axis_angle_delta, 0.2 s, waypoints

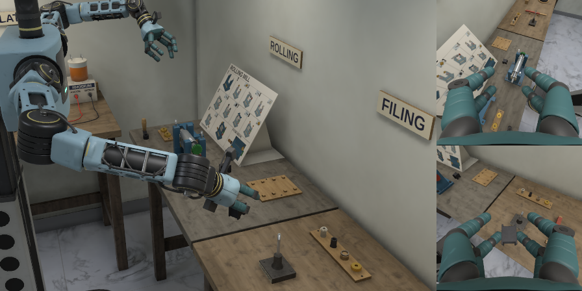R 514 -507 1059, 59 49 -64, 64 -77 0, 57, tips 19 -37 131, 19 37 131, -19 18 130, -19 -19 130. L 462 309 1190, 38 -66 -64, -87 -50 0, 47, tips 19 32 131, 19 -31 131, -19 -31 131, -19 31 131. Base. Camera 239 -1471 1681, 20 88 -44, 97 -23 0

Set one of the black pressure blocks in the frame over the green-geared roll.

right position: 0.0 0.0 0.1; rotation: 0.49 -0.34 -0.80 0.6; gripper: 5.8; thumb: 0.0 0.0 0.0; index: 0.0 0.0 0.0; middle: 0.0 -2.0 -0.9; ring: 0.0 2.1 -0.9
left position: 0.0 0.0 0.0; rotation: -0.50 -0.41 0.76 0.5; gripper: 4.7; thumb: 0.0 0.0 0.0; index: 0.0 0.0 0.0; middle: 0.0 0.0 0.0; ring: 0.0 0.1 0.0
base: -0.2 0.4 -3.5
